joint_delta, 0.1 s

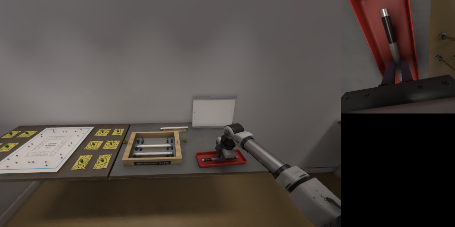R joints 86 90 -92 104 -91 83 -78, 674 -278 20, 9 1 -100, -99 -10 -9, 14. Torso joints 627. Base. Camera 259 1 589, 84 1 -54, 1 -100 0

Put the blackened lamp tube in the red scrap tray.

R500500499500499500500515 B500500500
